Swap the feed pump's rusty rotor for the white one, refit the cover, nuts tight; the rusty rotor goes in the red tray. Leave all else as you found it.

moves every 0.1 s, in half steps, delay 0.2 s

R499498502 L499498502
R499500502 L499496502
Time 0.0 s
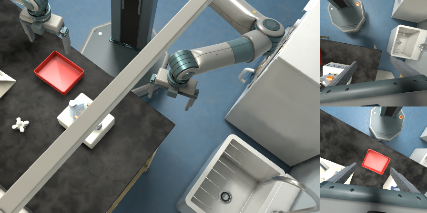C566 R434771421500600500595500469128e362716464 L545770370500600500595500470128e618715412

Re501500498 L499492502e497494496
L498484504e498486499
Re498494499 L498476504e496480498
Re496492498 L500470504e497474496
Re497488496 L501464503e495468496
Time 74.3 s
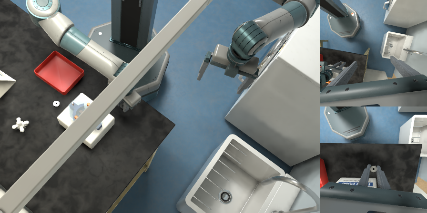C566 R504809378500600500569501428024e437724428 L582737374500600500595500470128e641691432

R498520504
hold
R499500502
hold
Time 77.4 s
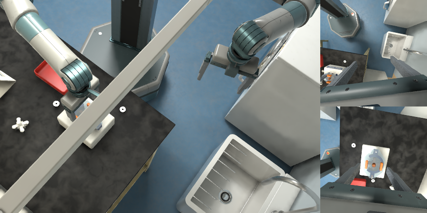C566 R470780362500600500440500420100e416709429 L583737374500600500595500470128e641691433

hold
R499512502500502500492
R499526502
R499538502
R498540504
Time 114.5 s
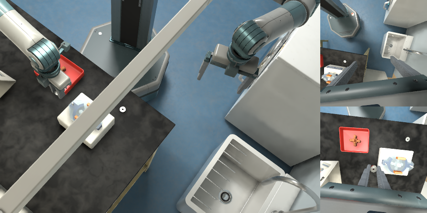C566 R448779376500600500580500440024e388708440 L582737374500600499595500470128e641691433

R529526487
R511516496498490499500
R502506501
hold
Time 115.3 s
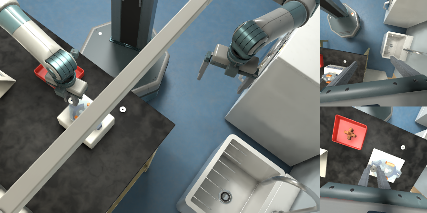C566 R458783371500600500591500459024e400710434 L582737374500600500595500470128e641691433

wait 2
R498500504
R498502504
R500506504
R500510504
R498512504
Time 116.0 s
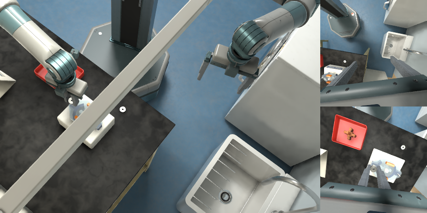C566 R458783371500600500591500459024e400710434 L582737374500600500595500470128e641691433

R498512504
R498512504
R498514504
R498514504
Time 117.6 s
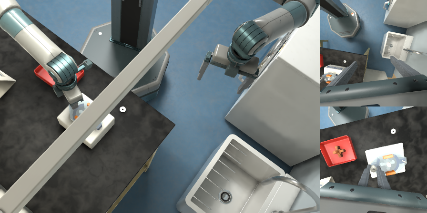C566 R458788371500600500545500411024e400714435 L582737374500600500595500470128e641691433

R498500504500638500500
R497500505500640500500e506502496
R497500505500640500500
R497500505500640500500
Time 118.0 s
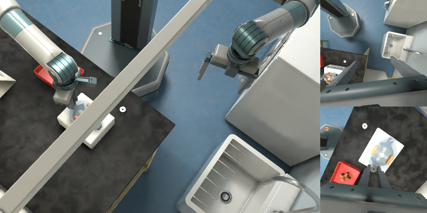C566 R458788371500600500459500409024e400715435 L582737374500600500595500470128e641691433

R497500505502638501500
R497500505502638501500
R499500506502640501500
R499500506500640500500
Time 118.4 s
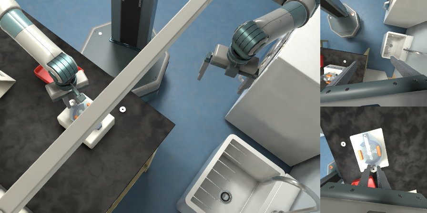C566 R458788371500600500410500457024e400715435 L583737374500600500595500470128e641691433

R499500506500640500500
R499500506500638500500
R499500506500640500500
R499500506500640500500
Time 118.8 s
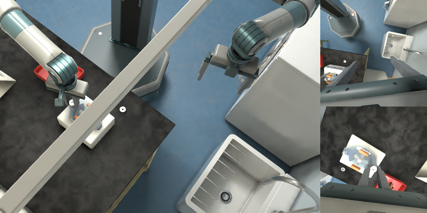C566 R458788371500600500410500544024e401716435 L582737374500600500595500470128e641691433

R499498506501640498500
R500498504501638498500
R500498504501638498500
R500498504501638498500
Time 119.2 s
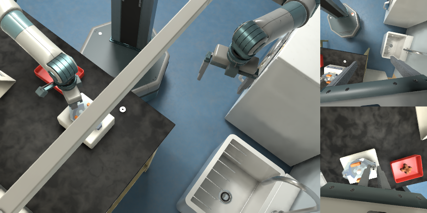C566 R458788371500600500469500595024e401718435 L582737374500600500595500470128e641691433

R500498504500632500500
R500498504500594500500
R500498504500552500500
hold
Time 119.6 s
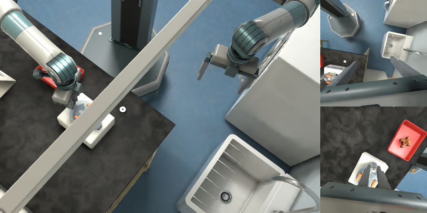C566 R458788371500600500536500593024e401719435 L582737374500600500595500470128e641691433

hold
hold
hold
R500498504500498500510
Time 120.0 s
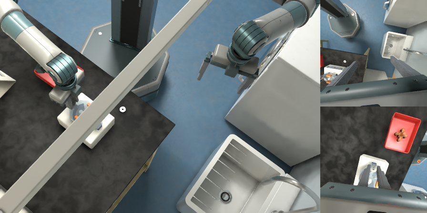C566 R458788371500600500549500587024e401719435 L582737374500600500595500470128e641691433

R500498504500490500500
R500498504500452500500
R499498502500408500500
R499498502500374500500
R497498501500360500500
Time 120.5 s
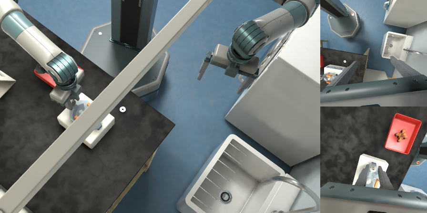C566 R458788372500600500536500593034e401719435 L583737374500600500595500470128e641691433

R499498502500358500500
R499498502500356500500
R498498504500356500500
R498498504500356500500
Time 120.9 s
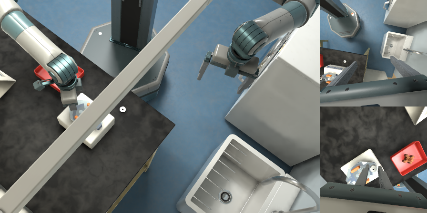C566 R458788371500600501459499591034e401717435 L582737374500600500595500470128e641691433

R498498504500356500500
R499498502501356498500
R499496502501356498500
R497496501500358500500
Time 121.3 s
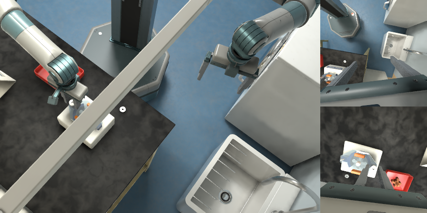C566 R458788371499600500409499541034e401716435 L582737374500600500595500470128e641691433

R499498502498358499500
R498498504498356499500
R498498504500356500500
R499498502500356500500
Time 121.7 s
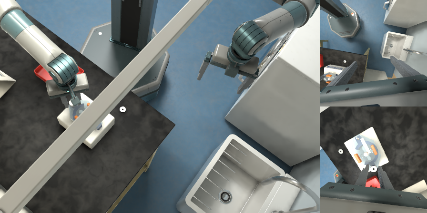C566 R458788371499600500413499451034e401715435 L582737374500600500595500470128e641691433

R499498502500356500500
R499498502500356500500
R498498504500356500500
R498498504500358500500
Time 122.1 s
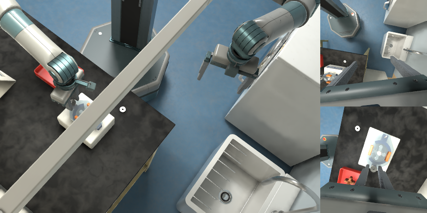C566 R458788371500600500468499405034e401714435 L582737374500600500595500470128e641691433

R498498504500358500500
R499498502500356500500
R499498502500356500500
R499498502500356500500
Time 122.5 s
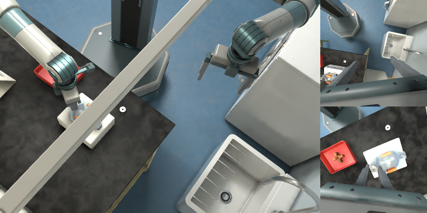C566 R458788371500600499548500412034e400713435 L582737374500600500595500470128e641691433

R499498502500356500500
R499498502500356500500
R498498504500356500500
R498498504500364500500
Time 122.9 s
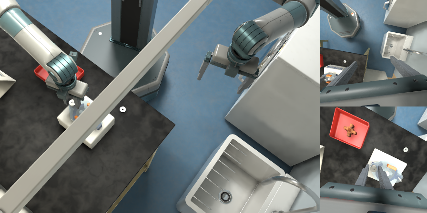C566 R458788371500600500599500486034e400712434 L582737374500600500595500470128e641691433

R498498504500402500500
R499498502500454500480
R499498502500526500500
R499498502500586500500
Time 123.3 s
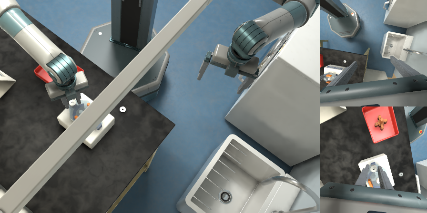C566 R458788371501600500586499550034e400712434 L582737374500600500595500470128e641691433

R499498502500624500500
R499498502500640500500
R499498502500644500500
R499498502500644500500
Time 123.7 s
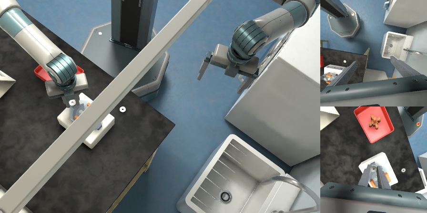C566 R458788371501600500598499521024e401712434 L582737374500600500595500470128e641691433

R499498502500644500500
R499498502500644500500
R499498502500644500500
R499498502500644500500
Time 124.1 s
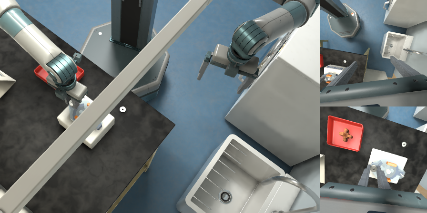C566 R458788371500600500575499434024e400713435 L582737374500600500595500470128e641691433

R499498502500644500500
R499498502500644500500
R499498502500644500500
R499498502500644500500
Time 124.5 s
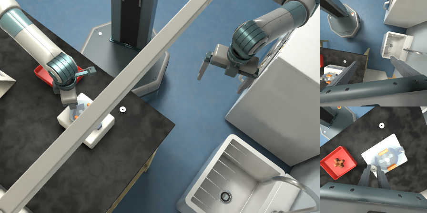C566 R458788371500600500512500401024e400714435 L582737374500600500595500470128e641691433

R499498502500644500500
R499498502500644500500
R499498502500644500500
R499498502500644500500
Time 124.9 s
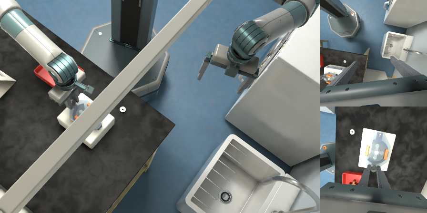C566 R458788371499600500427500431024e401715435 L582737374500600500595500470128e641691433

R499498502500644500500
R499498502500644500500e504504500
R499498502500644500500
R499498502500644500500
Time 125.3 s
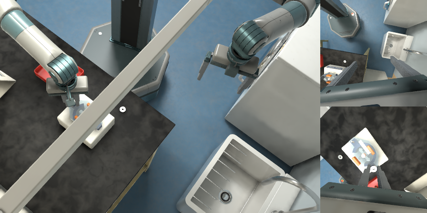C566 R458788371499600500400499507024e401716435 L582737374500600500595500470128e641691433

R499498502500644500500
R499498502500644500500
R499498502500646500500
R499498502500646500500
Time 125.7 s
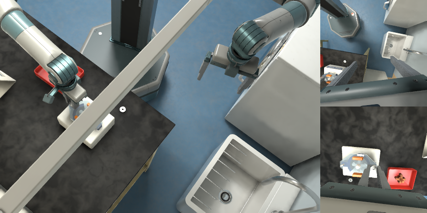C566 R458788371500600501438499579024e401717435 L582737374500600500595500470128e641691433

R499498502500644500500
R499498502500636500500
R499498502500598500500
hold
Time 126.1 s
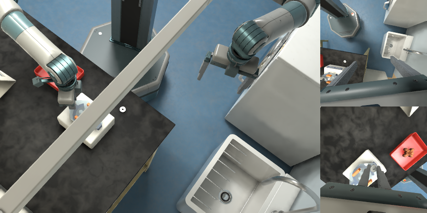C566 R458789371500600501517499599024e401719435 L582737374500600500595500470128e641691433

hold
hold
hold
hold
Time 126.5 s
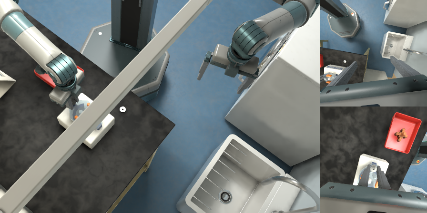C566 R458789371501600501548499588024e401720435 L582737374500600500595500470128e641691433

R498498504500500500510
R498498504500492500509
R498498504500452500500
R498498504500408500500
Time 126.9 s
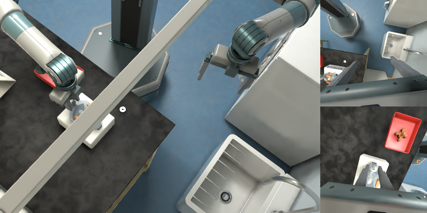C566 R458789371501600501547499588033e401720435 L582737374500600500595500470128e641691433

R499498502498374499500
R499498502498362499500
R498498504498358499500
R498496504500356500500
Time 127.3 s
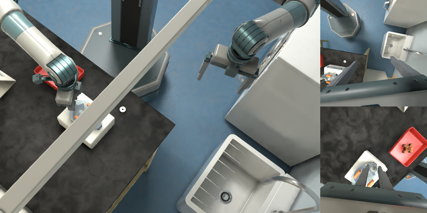C566 R458789371500600501489499599033e401718435 L582737374500600500595500470128e641691433

R498496504500356500500
R499498502500356500500
R499498502500358500500
R499498502498356499500
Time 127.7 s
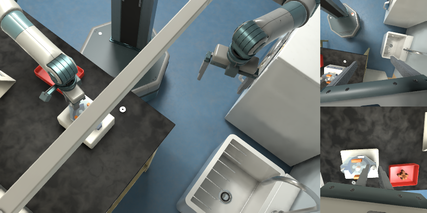C566 R458788371500600501426499567033e401717435 L582737374500600500595500470128e641691433

R498496504498356499500
R498498504498356499500
R498498504500358500500
R499498502500358500500
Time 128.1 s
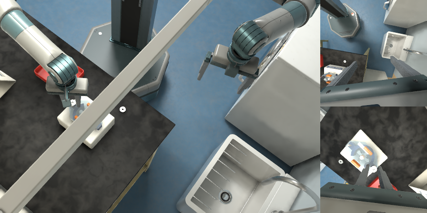C566 R458788371500600500401500490033e401716435 L582737374500600500595500470128e641691433

R499498502500356500500
R499498502500356500500
R498498504500356500500
R498498504500356500500
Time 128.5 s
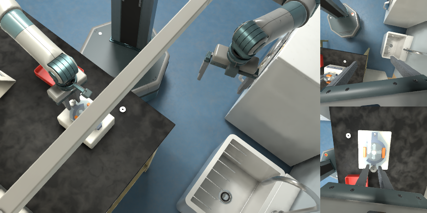C566 R458788371500600500449500414033e401714434 L582737374500600500595500470128e641691433

R498498504500356500500
R498498504500356500500
R499496502500358500500
R499496502500358500500
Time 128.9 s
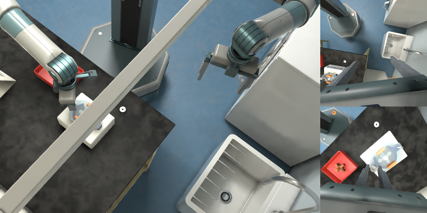C566 R458788371500600500529500404033e401713434 L582737374500600500595500470128e641691433

R499496502500356500500
R498498504500356500500
R498498504500356500500
R498498504500356500500
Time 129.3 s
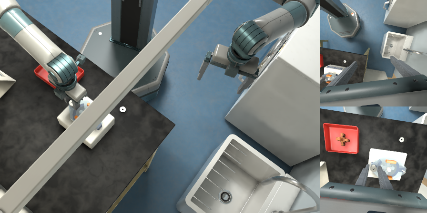C566 R458788371500600500590500457033e400713434 L582737374500600500595500470128e641691433

R499498502500356500500
R499498502500364500500
R499498502500402500500
R498498504500454500481
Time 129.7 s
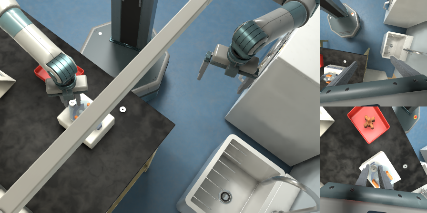C566 R458788371500600500593500537033e401712434 L582737374500600500595500470128e641691433

R498498504500526500500
R498498504500586500500
R498498504500624500500
R498498504500640500500
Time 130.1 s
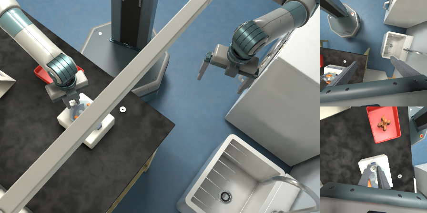C566 R458788371500600500588499547024e401712434 L583737374500600500595500470128e641691433

R498498504500644500500
R498498504500644500500
R498498504500644500500
R498498504500644500500
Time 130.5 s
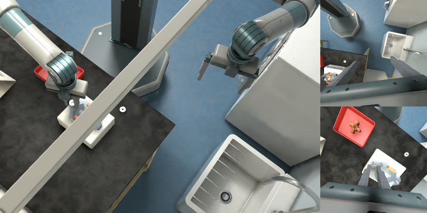C566 R458788371500600500595500470024e400713435 L582737374500600500595500470128e641691433

R499498502500644500500
R499498502500644500500
R499498502500644500500
R499498502500644500500
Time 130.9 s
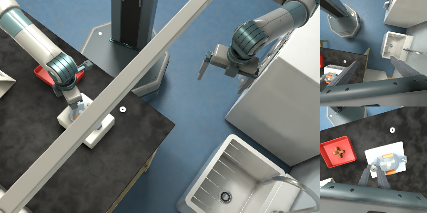C566 R458788371500600500532500405024e400714435 L582737374500600500595500470128e641691433

R499498502500644500500
R499498502500644500500
R499498502500644500500
R499498502500644500500
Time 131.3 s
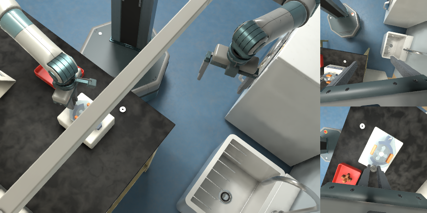C566 R458788371500600500461500408024e401714435 L582737374500600500595500470128e641691433

R499498502500644500500e508504497
R499498502500644500500
R499498502500644500500
R499498502500644500500
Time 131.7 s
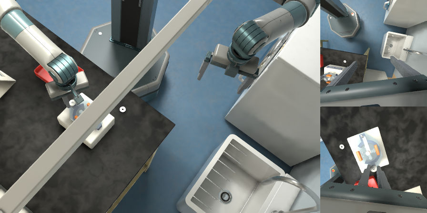C566 R458788371499600500406500467024e401715435 L582737374500600500595500470128e641691433

R499498502500644500500
R497498501500644500500
R497498501500644500500
R497498501500646500500
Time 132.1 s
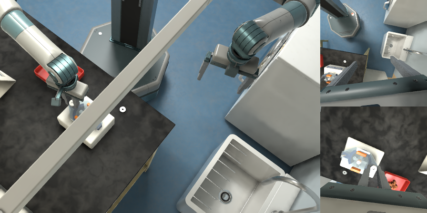C566 R458788371500600501417500556024e401717435 L582737374500600500595500470128e641691433

R497498501500646500500
R497498501500644500500
R497498501500644500500
R497498501500636500500
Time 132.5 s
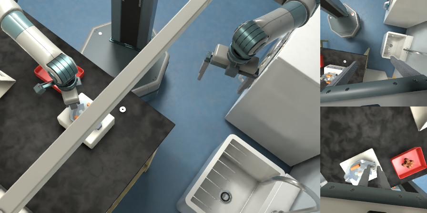C566 R458788371500600501486500599024e401718435 L583737374500600500595500470128e641691433

R496498503500598500500
R496498503500554500500
hold
hold
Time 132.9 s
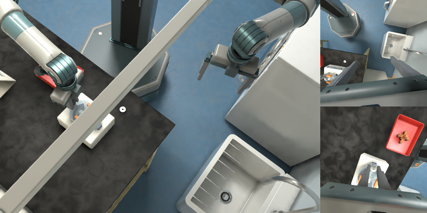C566 R458789371501600500546500589024e401720435 L583737374500600500595500470128e641691433

hold
hold
R496498503500498500510
R496498503500490500509
R498498504500452500500
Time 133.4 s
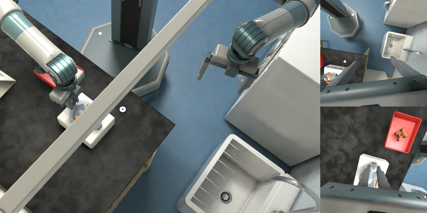C566 R458789371501600500548500587026e401720435 L583737374500600500595500470128e641690433

R500498504500408500500
R501498503500374500500
R499498502500360500500
R499498502500358500500
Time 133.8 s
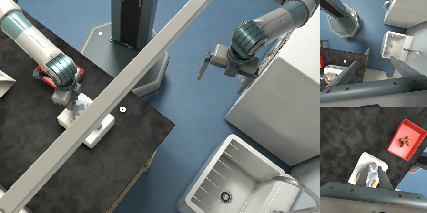C566 R458789371501600501509499600033e401719435 L582737374500600500595500470128e641691433

R498498504500356500500
R498498504498356499500
R498498504498356499500
R499498502498356499500
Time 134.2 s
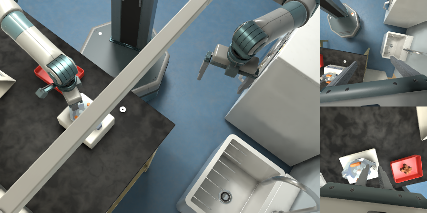C566 R458789371500600501433499574033e401717435 L582737374500600500595500470128e641691433

R499498502500356500500
R499498502500356500500
R498498504500358500500
R498496504500358500500
